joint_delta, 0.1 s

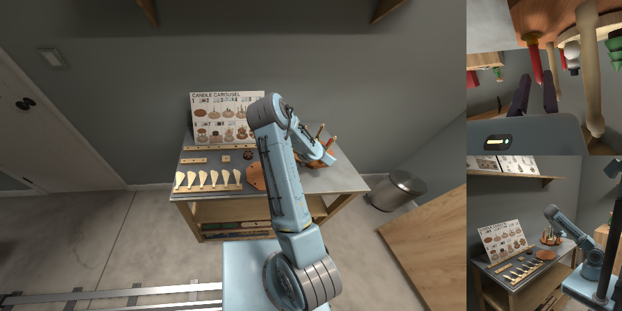R joints -17 51 -53 121 14 -23 50, 540 -296 91, 42 -72 -55, 87 50 0, 22. Torso joints 494. Base. Camera 20 181 662, 68 -3 -73, -5 -100 0

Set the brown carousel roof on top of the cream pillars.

R487464480497480537474500 B500500500
